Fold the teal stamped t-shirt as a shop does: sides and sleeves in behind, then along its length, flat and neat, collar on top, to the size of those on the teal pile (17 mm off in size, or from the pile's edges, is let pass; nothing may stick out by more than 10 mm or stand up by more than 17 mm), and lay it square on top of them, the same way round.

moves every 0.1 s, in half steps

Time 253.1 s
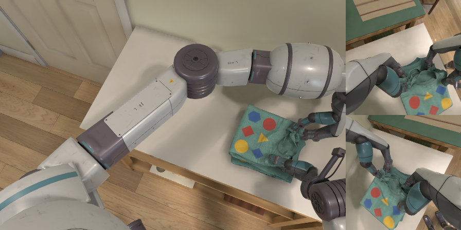C566 R562718305441556558566575495031t522532653i530584655m506584655e583683162 L582719332420560502444425535014t522457652i529425653m507419653e501667356

Lt499504501i500499501
hold
Lt500502501i500499501
Lt500502501
Lt500502501
L498508502
L496508501
L495508503
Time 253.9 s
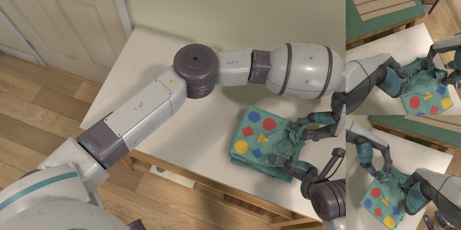C566 R562718305441556558566575495031t522532653i530584655m506584655e583683162 L582720332420560502444425535019t521461653i529423654m507421653e501667356

Lm499497502
L495506503
L495506503
L495506503
L495508503m500497501
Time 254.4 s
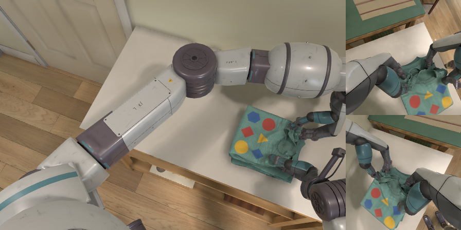C566 R562718305441556558566575495031t522532653i530584655m506584655e583683162 L581720333420560502444425535019t521461653i529423654m506421653e501668356

Li500501500
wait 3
L496502501
L495498503t500503500i500496500m499495501
L495496503t500507500i500492500m499494501
L495494503t500509500i500490500m499494501
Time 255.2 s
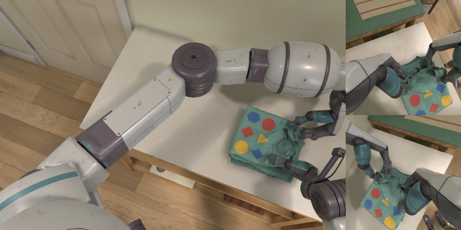C566 R562718305441556558566575495031t522532653i530584655m506584655e583683162 L581719333420560502444425535024t521464653i529421654m506419654e500667357

L495492503m500494501
L498492502m500495501
L498494502t500501500
hold
L500500500m500500499
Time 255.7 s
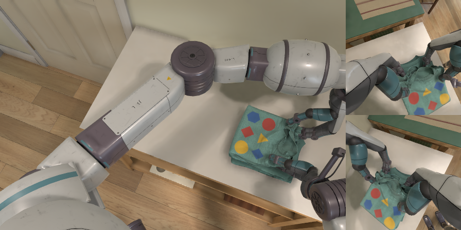C566 R562718305441556558566575495031t522532653i530584655m506584655e583683162 L580717334420560502445424535037t521470653i530414654m506413655e500667358

Lm500501500
hold
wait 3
R504500499 L502500500
R507500497m500501499 L504500499
R511500494 L509500495
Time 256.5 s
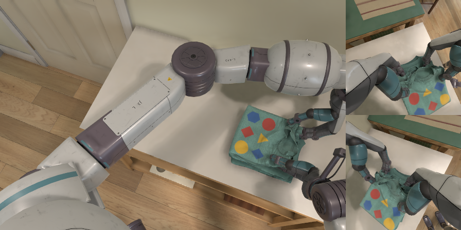C566 R563718305441556558566575495031t522532653i530584655m506584654e583683161 L581717334420560502445424535036t521470653i530414654m506414655e500667357

R515498492 L513500492
R522498491 L520500491
R526498490 L522502491m500499500
R528500488 L522502491
R528498488 L522500489
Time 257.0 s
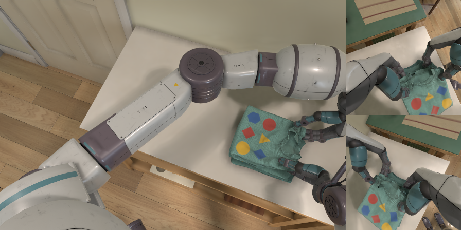C566 R570718302441557558566575495032t522532653i530584655m506584654e582683159 L586718331420559502445424535036t521470653i530414654m506413655e505667352

R526498488 L522500489
R526498488m500500501 L522500489
R526500488 L522500489
R528500488 L522500489
R528500488 L522500491
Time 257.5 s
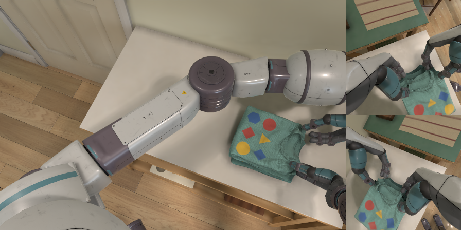C566 R577718299441557558566575495032t522532653i530584655m506585655e582683155 L592717329420559502445424535036t521470653i530414654m506413655e511666345

R526500488 L522500491
R526500488e498492490 L522500489
R526500488 L522498489
R522500491 L519498493
R517502492 L515500494
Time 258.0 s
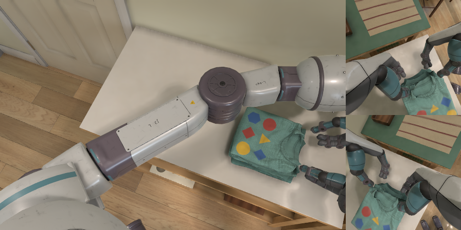C566 R584718296441557558566575495032t522532653i530584655m506585655e581682153 L598717326420559502445424535036t521470653i530414654m506413655e517665336

R513500496 L511500496
R509500497 L507500497
hold
L500500500
hold
hold
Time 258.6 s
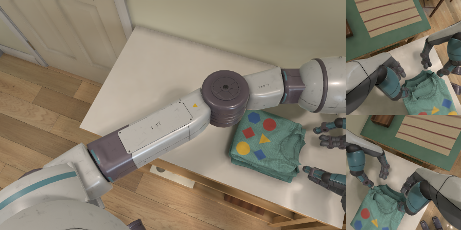C566 R585718296441557558566574494032t522532653i530584655m506585655e581682152 L599717326420560502445424535036t521470653i530414654m506413655e518665333

R498494498 L500494502
R497488495498500498500 L499488506498500498500
R495478493497498495500 L497478510497498495500
R491470491497498495500 L496470514497498495500
R488462488495500493500 L493460517497498493500e479476531
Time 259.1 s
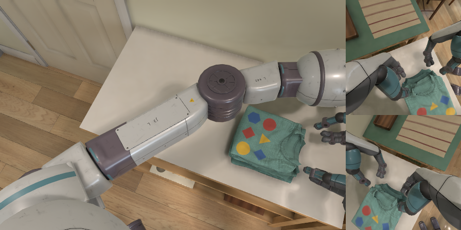C566 R584713294443560556569572493032t522532653i530584655m506585655e581680152 L598712328422562500442427536036t521470653i530414654m506413655e516663336

R484460485495500491500 L491456521495498491500
R476468486494498487500e503470494 L484462528496498489500
R470482485492498487500 L479474531494496487500
R462492486492500487500 L474486539492496485500
R453498489492498487500 L469494544490496484500
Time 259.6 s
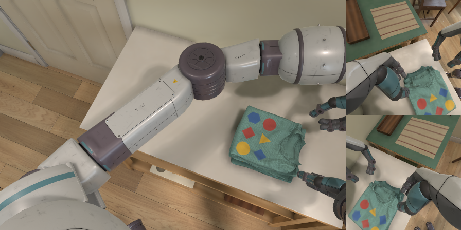C566 R576707289451569553577563489032t522532653i530584655m506585655e582673150 L593705336430571495433436538036t521470653i530414654m506413655e506660351

R443500491490498486500 L461500547490496484500e428510576
R434502492490498484500 L454498550492494483500
R430502496492498485500 L448498551492494483500
R427502499492498487500e509484532 L446498551491496482500
R429502503490498486500e512480544 L446500549490496484500
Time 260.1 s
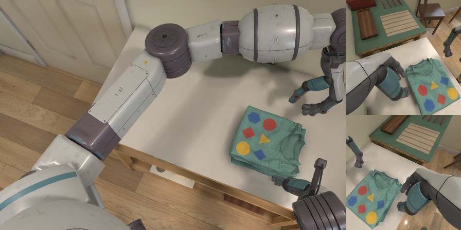C566 R558708287461579547585550486032t522532653i530584655m506585655e583670155 L580705349443581487422451539036t521470653i530414654m506413655e484664371

R432504508490498486500e512484556 L445502544490496484500
R439504513490500486500e513486563 L446500536490496484500
R445508518490500486500e512486571 L449504531490496484500
R448510523492498485500 L451508527492496485500
R452516523490498484500 L452516525492494485500
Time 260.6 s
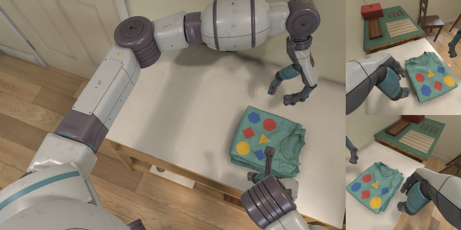C566 R543710291472587540592537484032t522532653i530584655m506585655e586666172 L567707357457588480414467540036t521470653i530414654m506413655e461669384

R454524523490498484500 L452528523490494484500
R456530524490498484500 L454534523490496484500
R456536524490498484500 L455542519492498485500e422528521
R458538522492500487500e496480582 L457544516492496485500e423524517
R463538519494500487500e493462576 L461544514492496487500e429524512
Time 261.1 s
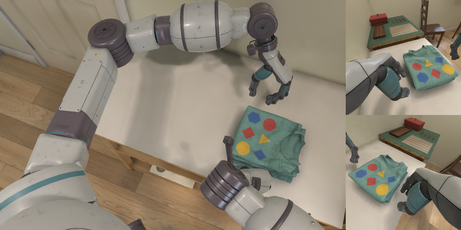C566 R532719297485593533596522482032t522532653i530584655m506585655e586665195 L555717362471591472409483538036t521470653i530414654m506413655e439677390

R467534517494500489500e490474567 L466540513494498489500e440522509
R474528514493498491500 L473534508495498491500
R482524511495498493500 L481528505495498493500
R489518508497500495500e493494531 L487518504497498493500
R491512505e495482521 L491512503
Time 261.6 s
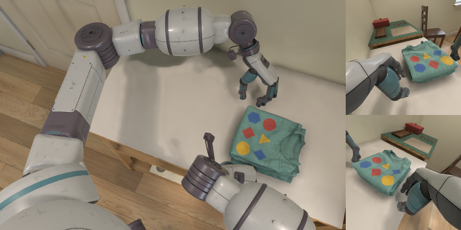C566 R527726300491595528597514482032t522532653i530584655m506585655e583661209 L550725363479592468407491537036t521470653i530414654m506413655e427682391

R496504501498500498500
L498502500
R500500500
hold
hold
R500504500 L500504498
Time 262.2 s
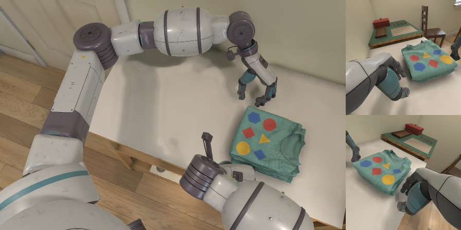C566 R526726300492596528597514482032t522532653i530584655m506585655e583660211 L549725364479592468407491537036t521470653i530414654m506413655e426682391

R500508500 L501508496
R500514500 L499514494
R502516502 L497516491
R501516504 L493516491498500498500
R501514504 L494512489
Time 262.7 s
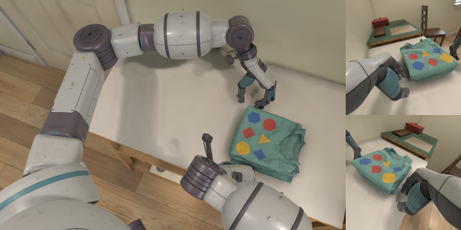C566 R526730300492596528597514482032t522532653i530584655m506585655e583662211 L549729362479592468407492537036t521470653i530414654m506413655e425684391

R501512506502502500500 L494508487
R503512507 L494506487
R503508507500500500500 L494504489
R503504507 L495502491
R501502504
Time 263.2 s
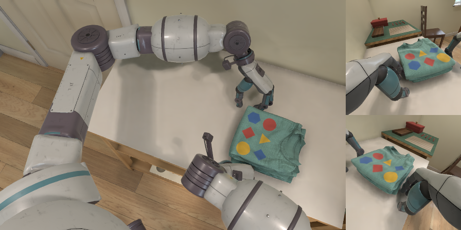C566 R527732302492596528597514481032t522532653i530584655m506585655e582664212 L547730359480592467407493537036t521470653i529414654m506413655e423684391

hold
hold
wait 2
L498502498i501501500
L497502495502500502500
L495500493
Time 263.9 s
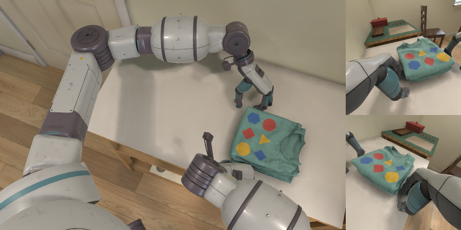C566 R527733302492596528597514481032t522532653i530584655m506585655e582664212 L547730358479592468407492537036t521470653i530414654m506413655e423684391

L495500491
L495500493
L495500493i500499500
L497500493
L497500491i499499500
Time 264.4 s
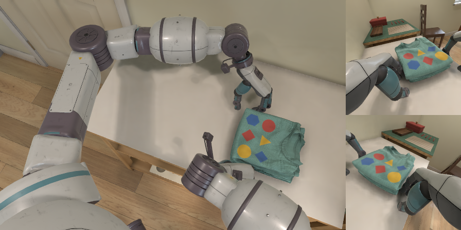C566 R527733302492596528597514481032t522532653i530584655m506585655e582664212 L546730356479592468407491537036t521470653i530415654m506413655e422684391

L497500491
L495500491
L497500491500502500500
Ri501500500 L499500494i501498501
hold
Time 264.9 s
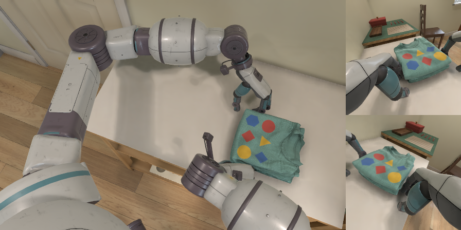C566 R527733302492596528597514481032t522532653i530584655m506585655e582664212 L545730355479592468407491537036t521470653i529414655m506413655e421684391

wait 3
Li501498500
hold
Li501498500
hold
R500500500 L500500500
R498500498e500492500 L501500504
R497500493i500501499 L503500509
R496498489i500501500 L504500511i500500501
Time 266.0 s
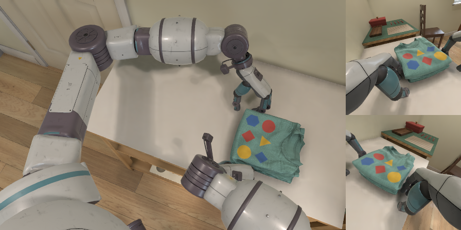C566 R527733301492596528597514481032t522532653i530584655m506585655e582663212 L545730356479592468408491537037t521470653i530412655m506413655e422684391

R494498485 L506500515i500501500
R492498485i500500501 L508498517e504494501
R492498487i500499500 L507496519i499501499e506492501
R492494487 L508492517
R492482487 L512482516
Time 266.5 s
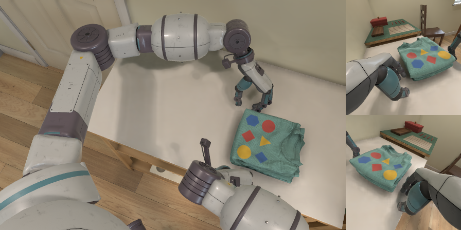C566 R525732297492596528597514481032t522532653i530584655m506585655e583663210 L547729360478592468408491537036t521470653i530414654m506413655e423683391

R494472489 L518470513
R493464491498498500500e498470502 L519460507
R493460493e495446505 L520458501
R493460495e493432505 L526458492506496499500
R495466495500500500500e496446499 L531460482512494500500
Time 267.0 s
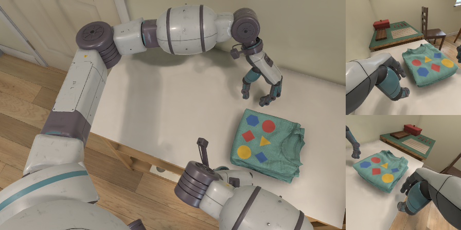C566 R523722295492596528597513482032t522532653i530584655m506585655e583653210 L552719362479593469407491536036t521470653i529414654m506413655e429680391

R495468495e499456496 L539460467516492502500
R497472495e494458499 L549462459516492502500
R497474495e494454497 L551466455518492503500
R497476495e495456495 L550474453518492503500
R497480495e497470495 L544488450518490503500
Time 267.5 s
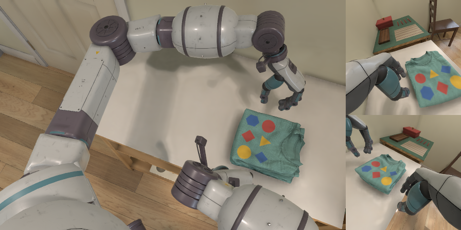C566 R522715294492596528597513482032t522532653i530584655m506585655e581641209 L565710352478596482405483527036t521470653i529414654m506413655e443673389

R498480498 L540494451518490503500
R498482498 L534500446518490505500
R499486496 L531500442518488505500e555476482
R499490496 L525502441516490504500e551478481
R498490498 L520500446516492504500e545480482
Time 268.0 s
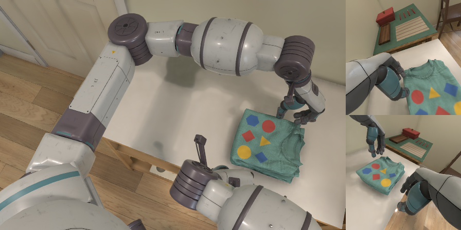C566 R521710293492596528597513482032t522532653i530584655m506585655e581637208 L574710338475597495404476514036t521470653i529414654m506413655e458668385

R498492498 L515502456512492504500e537484485
L512500463510494501500
R500498500 L508500475506496501500
R500498500 L504502484504498501500
L501500492
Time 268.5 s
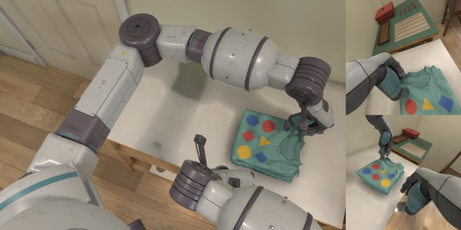C566 R521709292492596528597513482032t522532653i530584655m506585655e581637208 L577710329473596501404473507036t521470653i529414654m506413655e466665382

hold
L500500500500500500500
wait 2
L500500502
L497500504
L495502505
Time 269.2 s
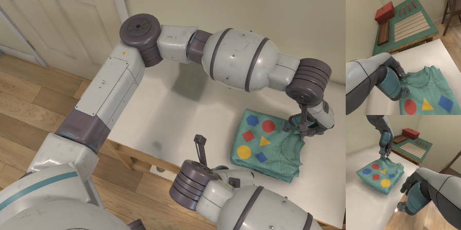C566 R521709292492596528597513482032t522532653i530584655m506585655e581637208 L577710329473596502404473507036t521470653i529414654m506413655e466665382

L493502507
L493504507
L493506505
L495508503
L497510504
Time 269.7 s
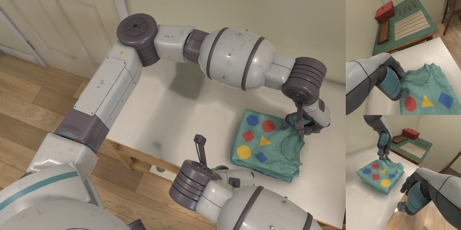C566 R521709292492596528597513482032t522532653i530584655m506585655e581637208 L575711331473596502404473507036t521470653i529414654m506413655e464666383

L500510502
L502510498
L504510499
L504512499
L505510497
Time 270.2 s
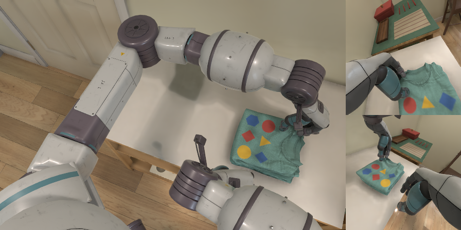C566 R521709292492596528597513482032t522532653i530584655m506585655e581637208 L576714331473596502404473507036t521470653i529414654m506413655e464667382

L505510497
L505510497
L505510497
L507508497
L506510499
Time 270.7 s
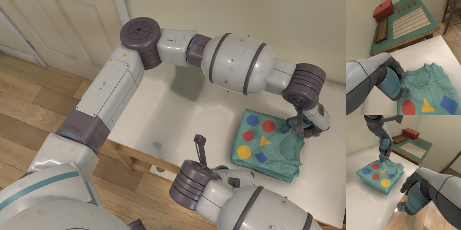C566 R521709292492596528597513482032t522532653i530584655m506585655e581637208 L577717330473596502404472507036t521470653i529414654m506413655e465669382

L504512499
L502512500
L502510500
L500510500
L500510500
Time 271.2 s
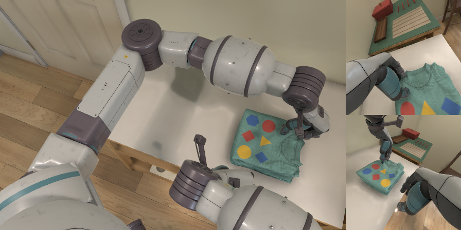C566 R521709292492596528597513482032t522532653i530584655m506585655e581637208 L578720330473596502404473507036t521470653i529414654m506413655e466670381

L500508500
hold
L500504500
L500504500
L500504500500498502500i501500501
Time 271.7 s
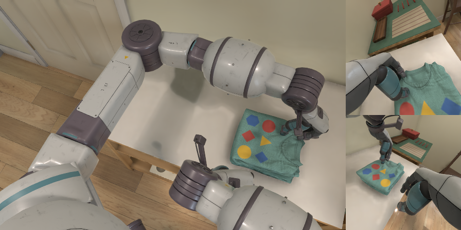C566 R521709292492596528597513482032t522532653i530584655m506585655e581637208 L578721330473596502404473507036t521470653i529414654m506414654e466671381

L500500500500500500500
hold
hold
Li500499500
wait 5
L500500500500498502500i500498499
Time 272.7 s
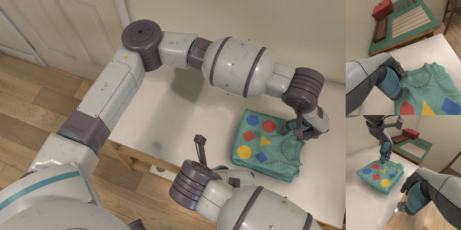C566 R521709292492596528597513482032t522532653i530584655m506585655e581637208 L578721330473596502404473507036t521470653i530414655m506414654e466671381

L500496500
L500492500
L500486500
L502480500i500501501
L502476498t500499500i500498501m500501500
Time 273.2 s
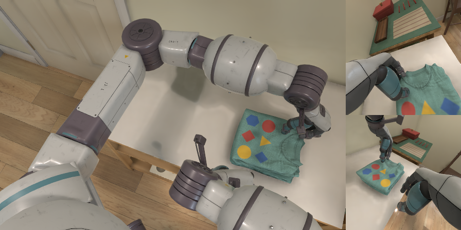C566 R521709293492596528597513482032t522532653i530584655m506585655e581637208 L578717330472596501404472506037t521470653i530413654m506413655e466670381

L501472496t501494499i500501500m500502499
L499470494t501500500i500501500m500501500
L496470487t500501500m500499500
L491472478500502502500
L486480470502508502500m500499500
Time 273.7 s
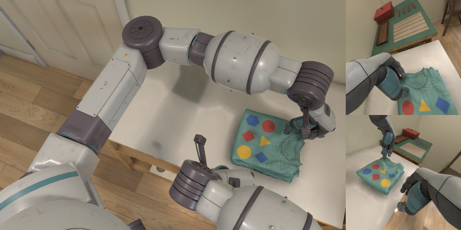C566 R521709293492596528597513482032t522532653i530584655m506585655e581637208 L577709326472596502404472507036t522470653i530413655m506413654e467667381

L484490461502516502500e507490497
L479496452499518504500e507492497
L474496446499520504500
L472498441499520504500
L474498446500518502500
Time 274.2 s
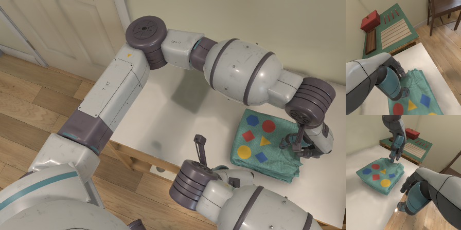C566 R521709292492596528597513482032t522532653i530584655m506585655e581637208 L571708312470595508408469524036t521470653i530414655m506413654e470665379

L477502452500512502500
L480504459
L483508467
L486508474
L491506482
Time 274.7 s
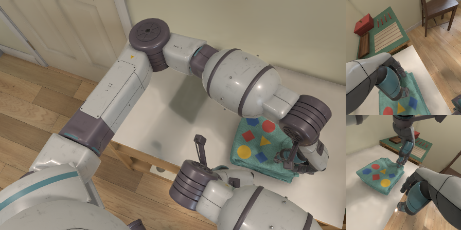C566 R521709292492596528597513482032t522532653i530584655m506585655e581637208 L566709303470595509409469527036t521470653i530414655m506413654e472666378

L496504489
Le500494500
hold
hold
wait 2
L500502502
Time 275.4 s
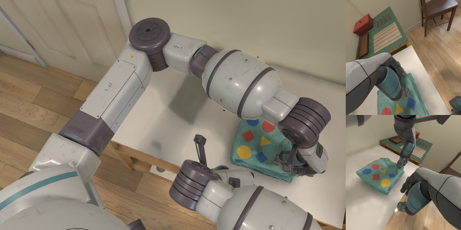C566 R521709292492596528597513482032t522532653i530584655m506585655e581636208 L566710302470595508409469527036t521470653i530414655m506413654e472666378

L498504502
L498508502
L499510504
L499510504500502500500
L500510502
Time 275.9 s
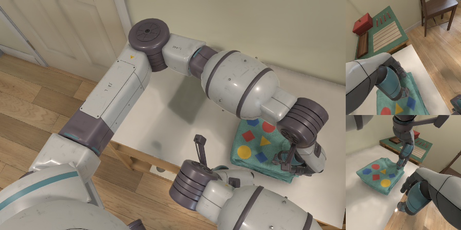C566 R521709292492596528597513482032t522532653i530584655m506585655e581636208 L565712303470595509409469528036t521470653i530414655m506413654e472667379

L500510500
L500510500
L500512500
L502512500
L502512500
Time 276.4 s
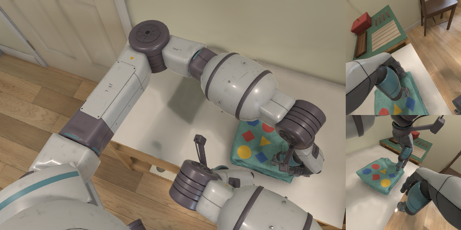C566 R521709292492596528597513482032t522532653i530584655m506585655e581636208 L565715303470595509409469528036t521470653i530414655m506413654e471669379

L500510500
L500512500
L500512500
L500512500
L500512500
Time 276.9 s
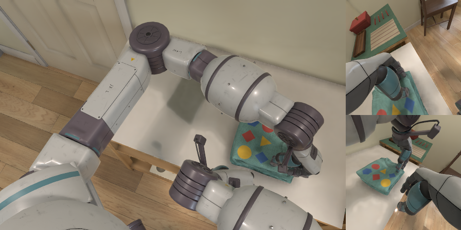C566 R521709292492596528597513482032t522532653i530584655m506585655e581636208 L565718303470595509409469528036t521470653i530414655m506414654e471670379

L500512500
L500510500
L500508500
L500508500
hold
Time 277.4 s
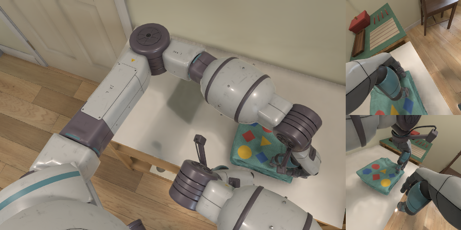C566 R521709292492596528597513482032t522532653i530584655m506585655e581636208 L565720303470595509409469528035t521470653i530414655m506415654e471672379

L500498500m500499501
L500498500
hold
Lm500498501
Li499500500
hold
L500498500
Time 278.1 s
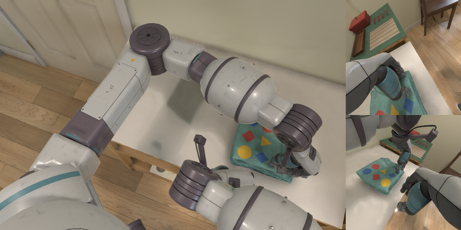C566 R521709292492596528597513482032t522532653i530584655m506585655e581636208 L565720303470595509409469528035t521470653i529414655m506414654e471672379

L500490500
L500482500m500498501
L498474500i501500500
L498468500502500498500
L500466500m500501499
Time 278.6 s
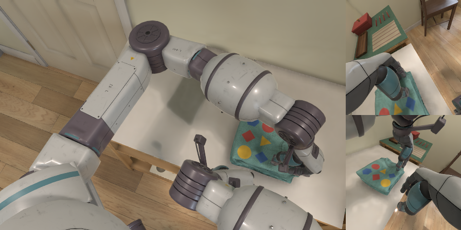C566 R521709293492596528597513482032t522532653i530584655m506585655e581636208 L565713303471595510409469528036t521470653i530414655m506412655e471669379

L500468500
L500476502
L500484500
L500492500
hold
